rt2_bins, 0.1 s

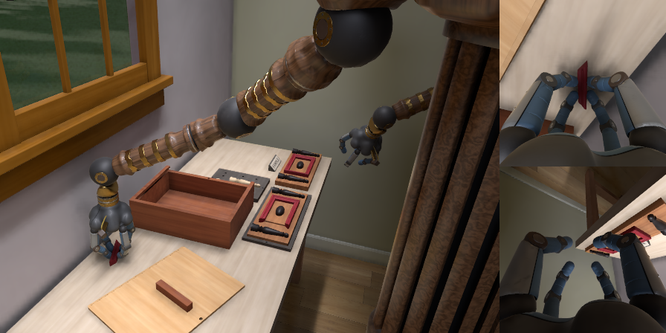R 683 -385 143, 56 -13 -82, 73 54 41, 60, tips 0 -40 179, 40 0 179, 0 40 179, -39 0 179. L 616 600 20, 0 0 -100, -41 91 0, 28, tips 0 23 178, 24 -1 178, 1 -24 179, -22 1 179. Base. Camera -463 712 867, 78 -42 -46, -45 -89 5

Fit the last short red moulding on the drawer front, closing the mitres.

0 128 128 128 128 128 128 176 128 128 128 128 128 128 128 128 128 128 128 128 125 125 132 128 128 128 238 128 128 128 128 128 128 128 128 128 128 128 128 128 128 128
